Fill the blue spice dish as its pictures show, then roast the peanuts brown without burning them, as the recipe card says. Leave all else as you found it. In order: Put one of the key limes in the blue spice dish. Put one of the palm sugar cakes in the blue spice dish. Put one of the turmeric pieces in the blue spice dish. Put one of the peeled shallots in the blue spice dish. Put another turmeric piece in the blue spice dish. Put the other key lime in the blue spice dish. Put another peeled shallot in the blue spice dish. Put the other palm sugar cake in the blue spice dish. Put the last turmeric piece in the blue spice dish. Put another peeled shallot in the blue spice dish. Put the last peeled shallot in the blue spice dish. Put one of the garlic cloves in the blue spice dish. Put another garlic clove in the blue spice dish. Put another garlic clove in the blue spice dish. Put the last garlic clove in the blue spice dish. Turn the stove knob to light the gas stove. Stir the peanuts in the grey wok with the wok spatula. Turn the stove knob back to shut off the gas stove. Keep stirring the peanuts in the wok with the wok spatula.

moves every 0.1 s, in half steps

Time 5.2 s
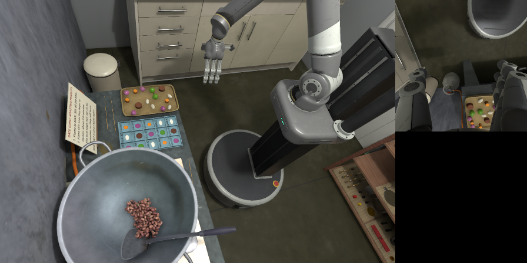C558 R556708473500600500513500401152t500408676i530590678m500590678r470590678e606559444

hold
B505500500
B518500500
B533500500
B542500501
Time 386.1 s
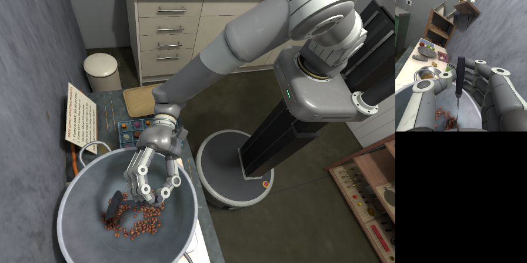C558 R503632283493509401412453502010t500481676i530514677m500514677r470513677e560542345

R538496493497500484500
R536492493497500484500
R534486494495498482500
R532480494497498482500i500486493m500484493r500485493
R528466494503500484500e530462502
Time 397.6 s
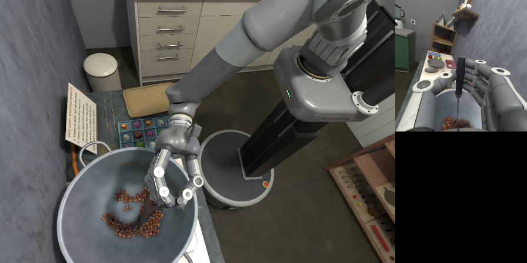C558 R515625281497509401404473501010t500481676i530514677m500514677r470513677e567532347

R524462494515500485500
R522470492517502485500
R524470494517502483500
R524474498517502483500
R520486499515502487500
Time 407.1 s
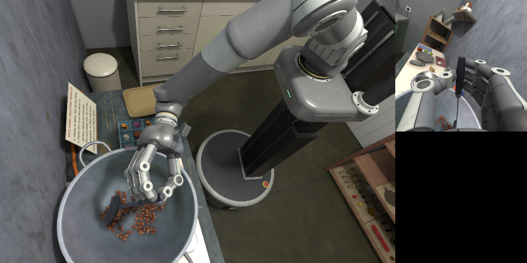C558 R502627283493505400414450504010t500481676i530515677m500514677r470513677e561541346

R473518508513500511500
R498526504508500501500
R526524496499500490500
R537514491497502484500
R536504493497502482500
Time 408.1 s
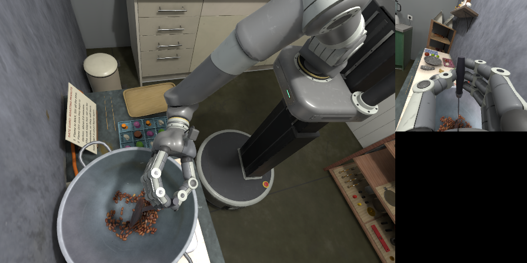C558 R512630281494507400405468503010t500481676i530514677m500514677r470514678e564538345

R524448494507500485500
R522452496511500485500
R522464496517500485500
R522470494519500485500e558452498
R524470494517502483500e556456500
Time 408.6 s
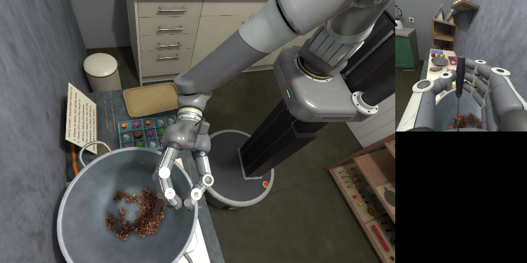C558 R519619279496520402402482501010t500481676i530514677m500514677r470514678e578523346

R522476496517502483500e550462504
R516490499515502487500
R498524502506500502500
R478554504499496514500
R466558506497494518500
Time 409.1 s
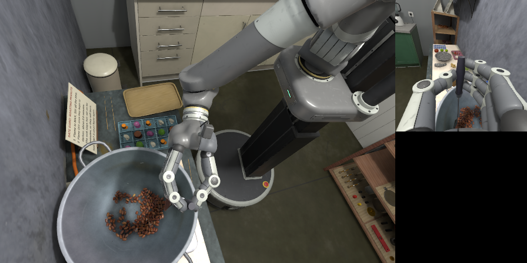C558 R521620279496529404401488500010t500481676i530514677m500514677r470513678e581522345

R465542509495496520500
R469528510495496520500e469538486
R469522510497496520500e475534488
R465518509497498520500e473530494
R467510508495498518500e474526500
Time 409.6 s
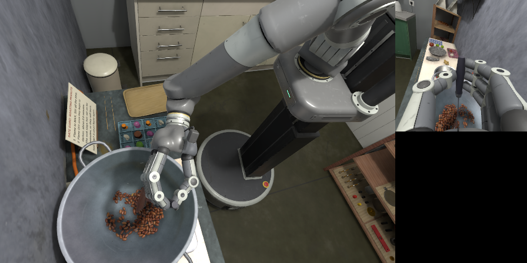C558 R511631281495525403405468496010t500481676i530514677m500514677r470513678e571533342

R476488508489500517500e477514510
R484470505481500513500e477506518
R486478501477500514500
R484496499475500514500
R482504497473500514500
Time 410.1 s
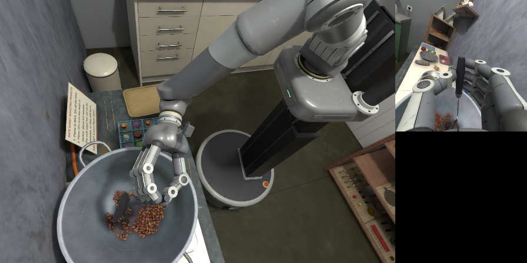C558 R505627282493507400411455503010t500481676i530514677m500514677r470513678e562539346

R480506497473500516500
R482512495475502516500
R483520493477502512500
R490516497486502507500
R496504500
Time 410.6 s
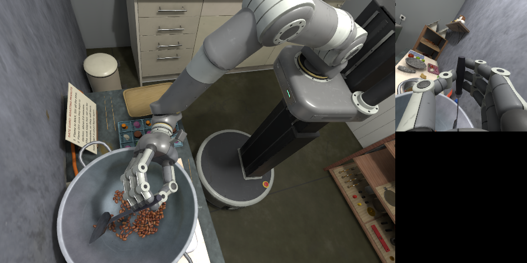C558 R500630281493485401417447514010t500481676i530514677m500514677r470513678e551552351

hold
R502498500
hold
hold
hold
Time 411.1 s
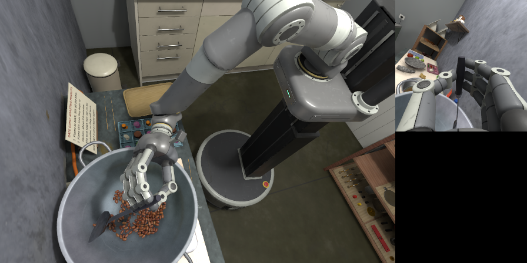C558 R500630281492485401417447514010t500481676i530515677m500514677r470513677e551552351

R516510501502498494500
R532520502503496486500
R538512501505496482500e511490491
R536496501505496482500e517478491
R536488497505496482500
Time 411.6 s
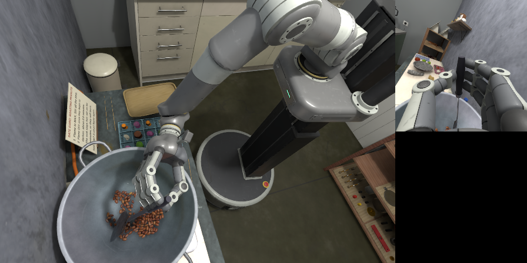C558 R508632281494489401410458510010t500481676i530515677m500514677r470513677e553549350

R532486498505496482500
R530472498505496484500
R528456498505498486500
R528452496505498486500
R528456496507498483500e542448499
